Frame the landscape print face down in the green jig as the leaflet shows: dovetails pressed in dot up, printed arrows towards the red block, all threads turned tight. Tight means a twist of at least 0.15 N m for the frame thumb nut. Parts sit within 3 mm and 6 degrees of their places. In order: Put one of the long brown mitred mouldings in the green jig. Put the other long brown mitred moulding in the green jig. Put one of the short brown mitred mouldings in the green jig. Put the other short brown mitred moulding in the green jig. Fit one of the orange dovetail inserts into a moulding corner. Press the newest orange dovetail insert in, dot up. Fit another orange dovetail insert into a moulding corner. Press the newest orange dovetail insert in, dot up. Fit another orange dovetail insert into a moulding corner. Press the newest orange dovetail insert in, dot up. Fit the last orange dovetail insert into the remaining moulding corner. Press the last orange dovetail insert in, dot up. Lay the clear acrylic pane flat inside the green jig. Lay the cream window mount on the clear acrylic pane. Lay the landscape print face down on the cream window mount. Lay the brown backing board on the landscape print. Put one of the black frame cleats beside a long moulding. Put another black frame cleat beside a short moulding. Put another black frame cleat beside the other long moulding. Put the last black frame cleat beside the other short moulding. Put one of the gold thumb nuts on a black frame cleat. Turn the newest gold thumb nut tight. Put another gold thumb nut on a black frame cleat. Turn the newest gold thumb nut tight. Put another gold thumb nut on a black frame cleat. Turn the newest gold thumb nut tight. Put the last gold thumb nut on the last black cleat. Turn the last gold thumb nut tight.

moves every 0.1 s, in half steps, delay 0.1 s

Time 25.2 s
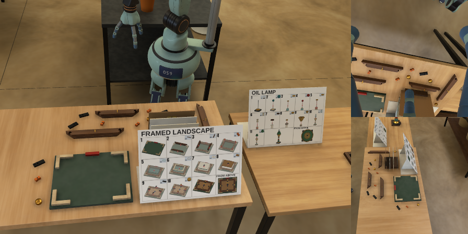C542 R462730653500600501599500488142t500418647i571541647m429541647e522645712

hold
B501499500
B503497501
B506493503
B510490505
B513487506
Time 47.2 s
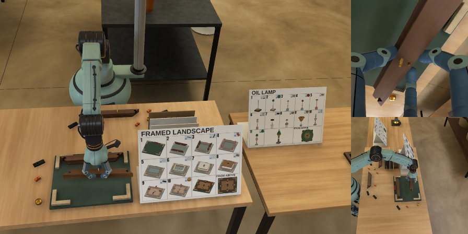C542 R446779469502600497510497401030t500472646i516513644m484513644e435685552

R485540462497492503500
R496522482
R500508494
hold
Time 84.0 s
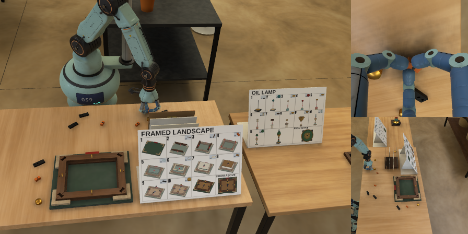C542 R490800593499600500563500578007t500490631i511505632m489505632e448663611

hold
hold
R500482497i489496493m511496492
R499462493500504500500
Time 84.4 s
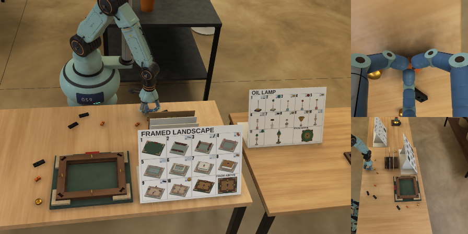C542 R490800593499600500563500578007t500490631i511505632m489505632e448663611

R487460476501516499500
R476468450501528499500
R467476421499544499500
R457482399499556499500
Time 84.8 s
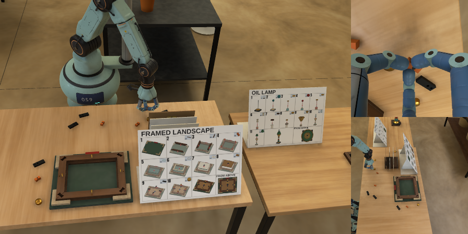C542 R487793587500600500571499570007t500490631i511505632m489505632e442660612

R451486391500560497500
R452488388500562497500
R457488385499564499500
R460490382499564499500
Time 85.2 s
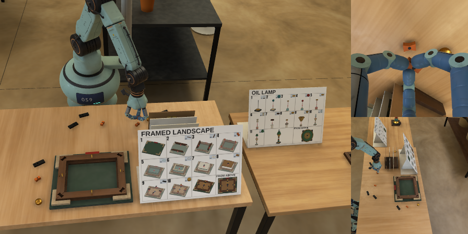C542 R477789564503600500595498533007t500490631i511505632m489505632e436661605

R464490384499562499500i488497492
R467490384499560499500
R467490381500560497500
R469492382500560497500
